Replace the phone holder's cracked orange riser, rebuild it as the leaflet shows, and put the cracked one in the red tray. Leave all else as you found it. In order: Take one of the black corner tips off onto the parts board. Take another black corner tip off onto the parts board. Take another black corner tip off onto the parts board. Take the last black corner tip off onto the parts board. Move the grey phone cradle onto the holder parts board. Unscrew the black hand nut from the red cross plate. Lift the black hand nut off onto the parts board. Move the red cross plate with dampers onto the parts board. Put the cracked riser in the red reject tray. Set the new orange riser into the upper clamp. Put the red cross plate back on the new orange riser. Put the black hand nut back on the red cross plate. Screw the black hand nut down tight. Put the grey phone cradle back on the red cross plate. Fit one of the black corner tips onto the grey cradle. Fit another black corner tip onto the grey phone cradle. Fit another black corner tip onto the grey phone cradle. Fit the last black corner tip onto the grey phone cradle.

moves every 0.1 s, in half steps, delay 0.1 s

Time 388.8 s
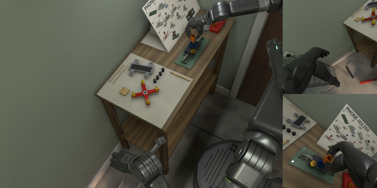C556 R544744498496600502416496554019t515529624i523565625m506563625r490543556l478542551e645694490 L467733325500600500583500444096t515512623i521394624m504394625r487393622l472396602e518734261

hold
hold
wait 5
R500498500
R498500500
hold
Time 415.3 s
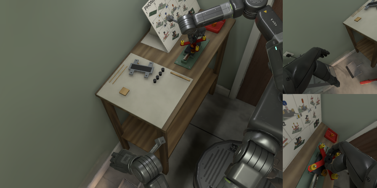C556 R544749499502600503569497572023t514527625i524565626m506565625r490543556l478542551e602689484 L467733325500600500583500444096t515512623i521394624m504394625r487393622l472396602e518734261

R502498500498552500500
R502500498498524500500
hold
hold
Rt504516495m500493497
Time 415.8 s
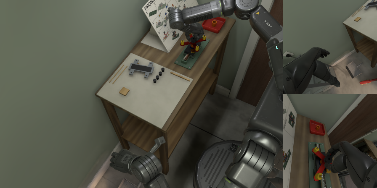C556 R544749499503600502593496537023t515527625i524565626m506565625r490543556l478542551e594685479 L467733325500600500583500443096t515512623i521394624m504394625r487393622l472396602e518734261

Rt502508498i499495499m500497499
R502500500500496500500t499500500i500499500m500499500
R502498500500480500500t499499500i500501500m500501500
R502498500500456500500t500498500i500501500m500501500
R502500500500420500500t500498500i500502500m500502500e545472514 Le498500500
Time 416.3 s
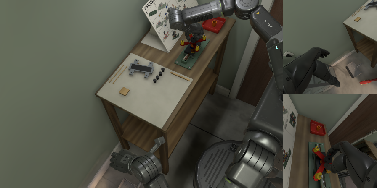C556 R544749499504600502591496541026t515526625i524567626m506566626r490543556l478542551e594685480 L467733325500600500583500444096t515512623i521394624m504394625r487393622l472396602e518734261

R504498501500392500500t500497500i500502500m500503500
R504498501498374500500t500494500i499507499m500507499r500498503l500500502
R504496501498370500500t500495500i499505499m501506500r500498506l501498505e607484530
R504498501500370500500t500497500m501503500r500498506l501497506
R502498498500370502500r500500503l500499503
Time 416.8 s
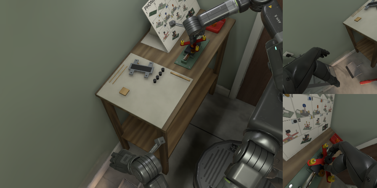C556 R544749499502600503527496596038t515520625i524573625m506574625r490541559l478541553e611679485 L467733325500600500583500444096t515512623i521394624m504394625r487393622l472396602e518734261

R504498499500374502500r500500502l500500502
R504498501500376502500r500500502l500500502
R504498502500388502500
R502498502500404502500r500500502
R502498502500414502500r500500502l501500501
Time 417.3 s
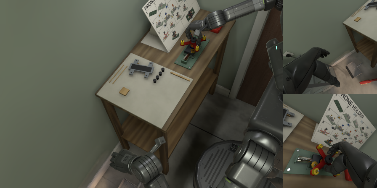C556 R544749498498600503430497571040t515519624i523574625m507574625r490540564l478540558e640686489 L467733325500600500583500444096t515512623i521394624m504394625r487393622l472396602e518734261

R501498504498420500500
R501498504498422502500l500499501
R499498504498424502500
R501500504500422502500e491542507 Le500500498
R500498502500416500500e477554509
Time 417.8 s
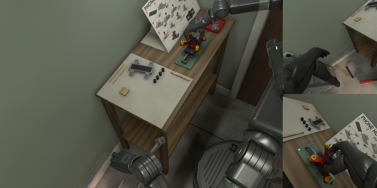C556 R544749498497600500401497511040t515519625i523574625m507574625r490540566l478539560e647691489 L467733325500600500583500444096t515512623i521394624m504394625r487393622l472396602e518734261

R502500500500410500500e458560511
R500498500500416502500
R500500500500428502500
R500498500500450500500
hold
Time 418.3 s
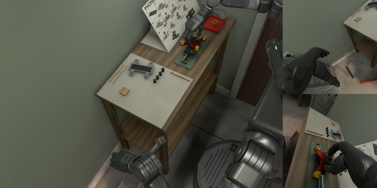C556 R544749499496600498416496446040t515519625i523574625m506574625r490540566l478539560e638702491 L467733326500600500583500444096t515512623i521394624m504394625r487393622l472396602e518734260

hold
R502498498500500500500
hold
R502498500t500503500i500498500m500497500
Rt500509500i500492500m500491500
R502498500500504500500t500512500i500489500m500488500
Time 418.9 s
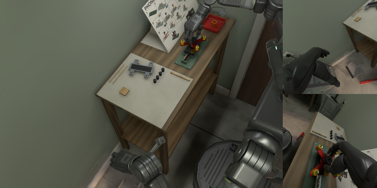C556 R544749498497600497422496437038t515520625i523573625m506573625r490540566l478539560e634702491 L467733325500600500583500444096t515512623i521394624m504394625r487393622l472396602e518734260

R502498500500522500500t500503500i500497500m500499500
R502498500500542500500t501505498m500500498r500500499l501500499
R502500500500564500500t502512496i499499499m499496497r500500497l501500497
R502498498500580500500t502511497i499497499
R501496496502588500500i499495499r500500497l501500497
